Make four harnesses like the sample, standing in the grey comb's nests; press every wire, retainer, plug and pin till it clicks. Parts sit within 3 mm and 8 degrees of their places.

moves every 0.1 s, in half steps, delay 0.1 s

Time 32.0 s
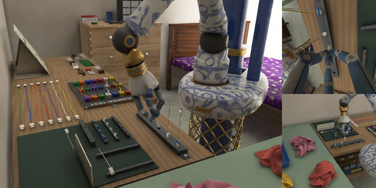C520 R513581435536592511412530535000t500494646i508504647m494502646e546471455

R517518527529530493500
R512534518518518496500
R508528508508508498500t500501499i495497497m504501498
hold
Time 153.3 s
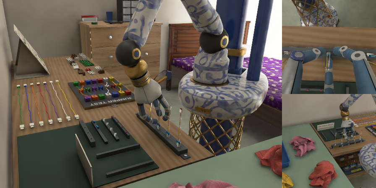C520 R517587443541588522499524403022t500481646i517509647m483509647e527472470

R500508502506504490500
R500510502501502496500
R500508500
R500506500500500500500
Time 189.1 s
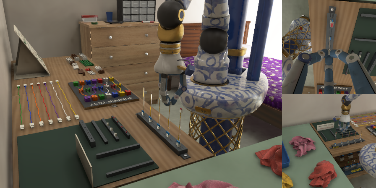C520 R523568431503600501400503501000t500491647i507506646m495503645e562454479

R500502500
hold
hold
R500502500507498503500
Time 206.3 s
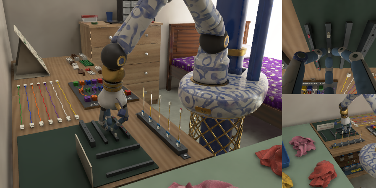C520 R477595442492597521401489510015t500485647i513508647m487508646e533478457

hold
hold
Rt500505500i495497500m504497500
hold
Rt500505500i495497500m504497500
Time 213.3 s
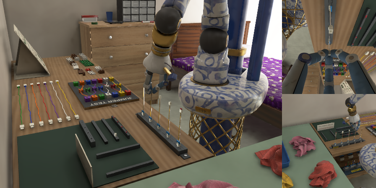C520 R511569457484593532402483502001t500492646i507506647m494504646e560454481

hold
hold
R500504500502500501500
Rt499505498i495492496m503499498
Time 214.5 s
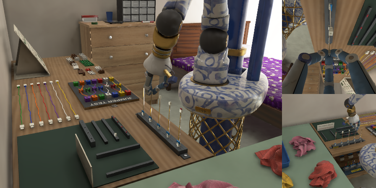C520 R511569457484593534402482502000t500491647i508506647m495503645e560454479

hold
hold
R500500500
hold
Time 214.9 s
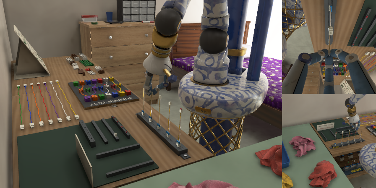C520 R511569457485594532401483502000t500491647i508506648m495503645e560454480

hold
hold
Rt500504498i496494497m501499499
Rt500501499i499498499m500499500
Rt500499500i501500500m499500500
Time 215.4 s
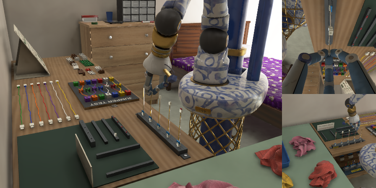C520 R511569457485594532401483502000t500491647i508506648m495503645e559454480

Rt500499500i501501500m499501500
Rt500498500i502501500m498502500
Rt500498500i502501500m497502500
Rt500495499i505502499m494503500
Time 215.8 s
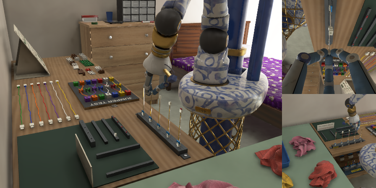C520 R511569457485594532401483502004t500489647i509507648m494504645e559454480

Rm494503501
Ri503501499
Rt500499500i501500500
Rm498501501
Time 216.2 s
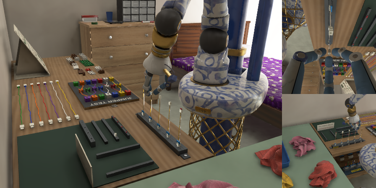C520 R511569457485594532401483502014t500484646i513509647m489507646e559454480

Rt500501500i500499500
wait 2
R499502502493500497500
R499502502486500493500
R499502504484502491500
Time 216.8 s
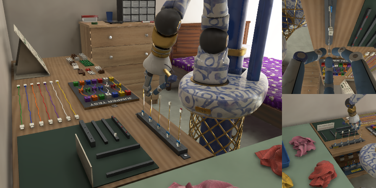C520 R511570457485594531401484502015t500485646i514508647m487508647e559454480

R499500502486502491500
R499500502484502491500
R499502502484502491500
R499502504484502493500
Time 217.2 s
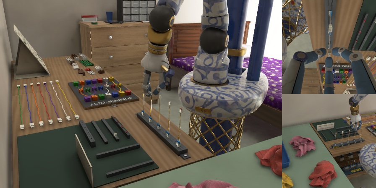C520 R511570458492598519401490505015t500485646i514508647m487508647e559453485

R499502502484502493500
R499502502484502491500
R497502503486500491500
R499500502491500496500
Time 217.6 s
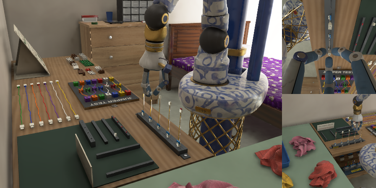C520 R511571458497600508400496507015t500485646i514508647m487508647e559452488

hold
hold
hold
Rt500502500i497498500m503498500
Rt500504500i495497500m505497500
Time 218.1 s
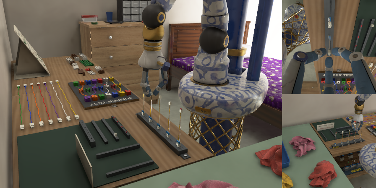C520 R511571458499600504400499507015t500485646i514508647m487508647e559452489

Rt500505500
Rt500505500i495497499m505497499
Rt500505500i495497499m505497499
Rt500499500i499499499m505497500
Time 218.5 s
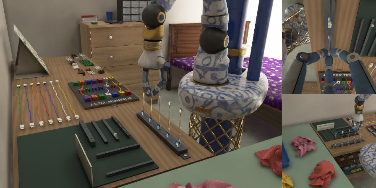C520 R511571458499600504400498507005t500489647i509506647m492505647e559452489

Rt500502499i497498498m501500499
Rt500505497i493495496m504498497
Rt500508496i492494495m506497495
hold
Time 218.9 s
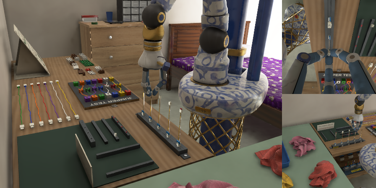C520 R511571458499600504400498507002t500490647i508506647m495503646e559452489

Rt500505497i494495496m503498498
Rt500504498i495495497m501499499
hold
R500496500i496495497
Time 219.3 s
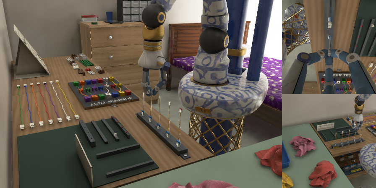C520 R511571458499600504400498507000t500490646i507506646m496502645e559452489

R500494500m502499499
R500492500
R500492500
R500492500
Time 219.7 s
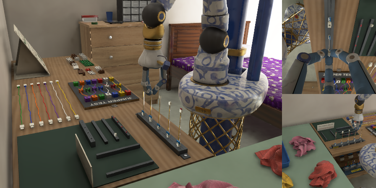C520 R511570458499600504400498507000t500490646i508506646m495503645e559452490

R500492500
hold
hold
hold
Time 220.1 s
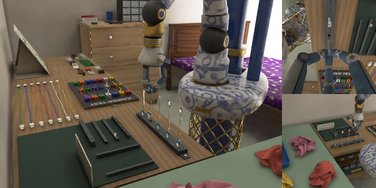C520 R511568458499600504400498507000t500490646i508506646m495503645e560451491

hold
hold
hold
hold
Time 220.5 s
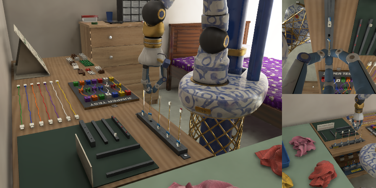C520 R511568458499600504400498507000t500490646i508506646m495503645e560451491

hold
hold
hold
R500498500498512499500t500505498i496494497m501499500
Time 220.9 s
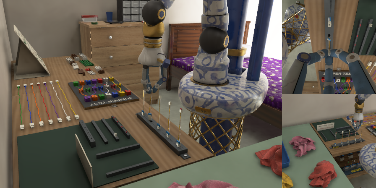C520 R511568458499600504400498507000t500490646i508506646m495503645e560451491

R500498500498524499500
R500498500498530499500
R500498500498528500500
R500498502496528501500
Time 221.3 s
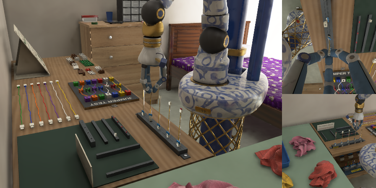C520 R511568458500600503402499521000t500490646i508505646m495503645e560451491

R502498501496528501500
R502500501498530500500
R502500500498530499500
R500500500496530499500
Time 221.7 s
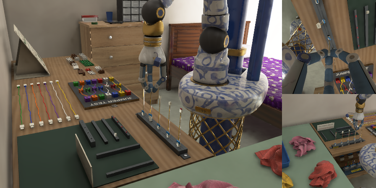C520 R511568458500600501409499541000t500490646i508505646m495503645e561451492

R500500502496528501500
R502500501498528500500
R502500500498530500500
R500500500498530499500
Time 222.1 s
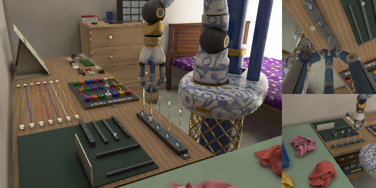C520 R511568458500600498420501559000t500490646i508505646m495503645e561451492

R500500500498526499500
R500500500498516500500
hold
hold
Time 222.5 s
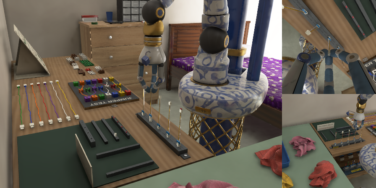C520 R511568458500600497432502573000t500490646i508505646m495503645e562451493

hold
hold
hold
hold
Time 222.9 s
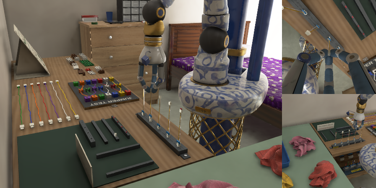C520 R511568458499600497432502573000t500490646i508505646m495503645e562451493

hold
hold
hold
hold
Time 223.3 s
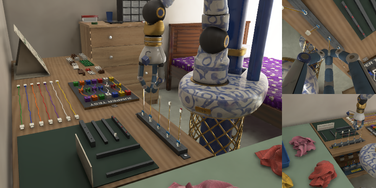C520 R511568458499600497432502573000t500490646i508505646m495503645e562451493

hold
hold
hold
R500502500
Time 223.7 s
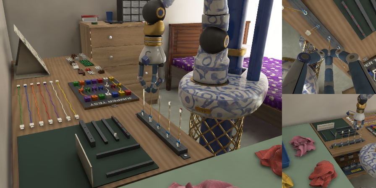C520 R511568458499600497432502573000t500490646i508505646m495503645e562451493

R500506500
R500508500
R500508500
Rt499506497i496493497m501500499
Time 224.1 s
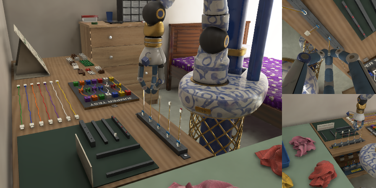C520 R511569458499600497432502573000t500490646i508505646m495503645e561451492

Rm502499499
Ri495492496m503499498
Rt499507497i494492496
hold
R500500500m502499499
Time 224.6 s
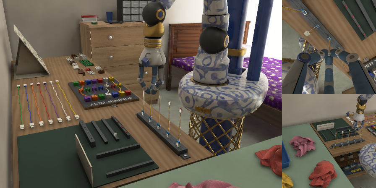C520 R511569458499600497432502573000t500491646i508505646m496503645e561451492

R500498500500498500500
R500496500500484500500
R498496500500468500500
R498496500500458500500
R498498500500456500500
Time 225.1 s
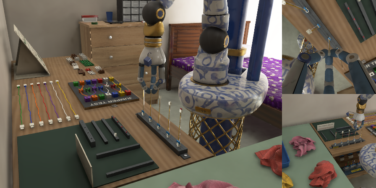C520 R511569458500600496424502565000t500491646i508505647m496503645e561451492

R498500500500458500500
R496500501500458500500
R496500499500458500500
R498500499500456500500t500505497i497493497m501500500
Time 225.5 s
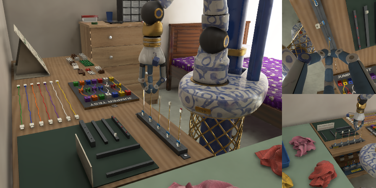C520 R511569458501600497408502538000t500491647i507506647m495502645e560451492

R498500499500456500500
R498500500500460500500
R498500500500476500500
hold
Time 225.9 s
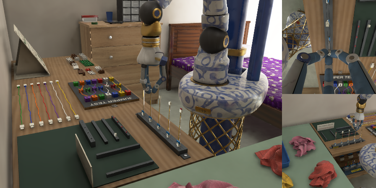C520 R510569458502600497400502508001t500490647i506506646m494503646e559451492

hold
hold
R500502500t500505498i499495498m501500499
Rt500502500i500498500m501500500
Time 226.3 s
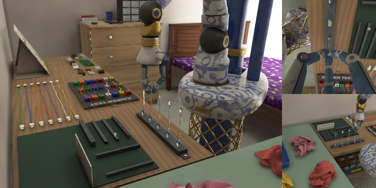C520 R510569458502600497400502504001t500489647i506506646m494503646e559451492

Rt500499500i501500500m499500500
Rt500499500i502500500m499501500
Rt500498499i502500500m498501500
Rt500498499i503501500m497502500
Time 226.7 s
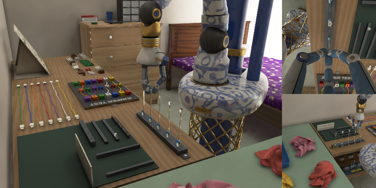C520 R510569458502600497400502504004t500488647i507508646m494503646e559451492

Rt500494499i506502500m493504500
Rt500495500i506502500m493504501
Rt500497500i505501500m494504501
hold
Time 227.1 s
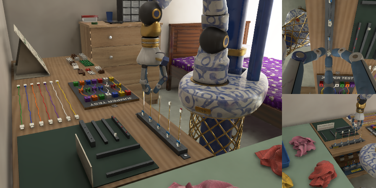C520 R510569458502600497400502504016t500482646i512509646m487507646e559451492

hold
hold
Ri501499500
hold
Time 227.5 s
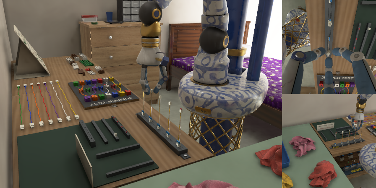C520 R510569458502600497400502504019t500482646i514509646m485508647e559451492

hold
R500500500500508500500
R502500500502516500500
R502500500502518500500
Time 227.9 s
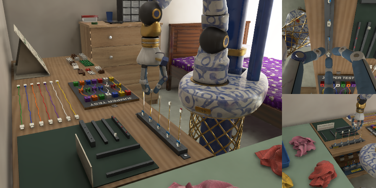C520 R510569458502600497400502508019t500482646i515508646m485508647e559451491

R502500500502518500500
R500500500502520500500
R500498500502520500500
R500498500502518501500
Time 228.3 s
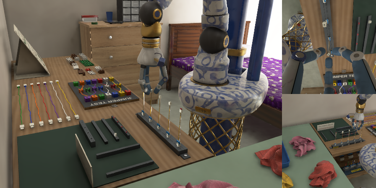C520 R511569458502600498402502522019t500482646i515508646m485508647e559451491

R502500500502518501500
R502500500502518500500
R502500500502520500500
R500500500502520500500
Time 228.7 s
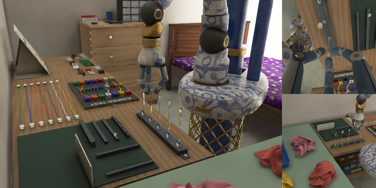C520 R511569458502600500406502535019t500482646i515508646m485508647e560451491

R500500500502518501500
R500498500502518501500
R502498501500520500500
R502500501500520500500
